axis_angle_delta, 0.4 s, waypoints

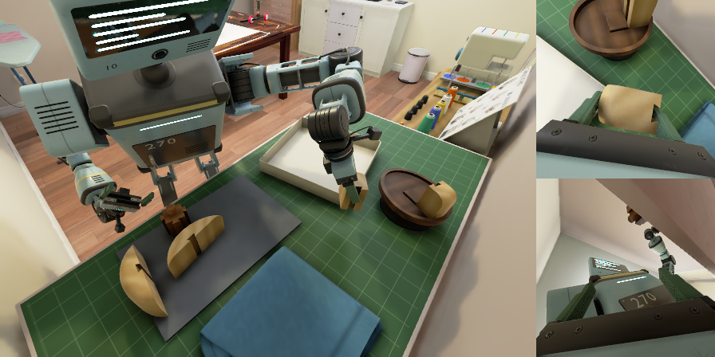R 187 -183 833, 44 57 69, 4 75 -66, 110. L 539 381 939, 25 39 -89, 84 -54 0, 79. Base. Camera 841 -10 1416, -64 30 -71, 43 90 -1

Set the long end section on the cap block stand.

right position: 0.0 0.0 0.0
left position: -0.2 14.7 1.1; rotation: 0.02 -0.01 1.00 23.4; gripper: 6.9
